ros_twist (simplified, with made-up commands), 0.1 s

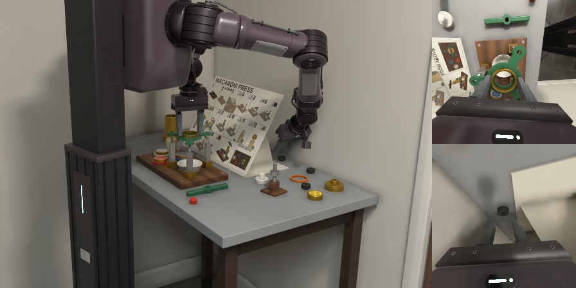R 598 -115 53, 25 60 -76, -92 38 0, 38. L 243 1 157, 0 1 -100, -92 39 0, 58. Base. Camera -944 -1235 630, 70 66 -29, 69 -72 2

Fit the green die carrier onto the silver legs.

right_twist: {linear: {x: 0.000, y: 0.000, z: 0.000}, angular: {x: 0.00, y: 0.00, z: 0.00}}
right_gripper: {position: 0.038}
left_twist: {linear: {x: -0.002, y: 0.000, z: -0.024}, angular: {x: 0.00, y: 0.00, z: 0.00}}
left_gripper: {position: 0.048}
cmd_vel: {linear: {x: 0.000, y: 0.000}, angular: {z: 0.00}}
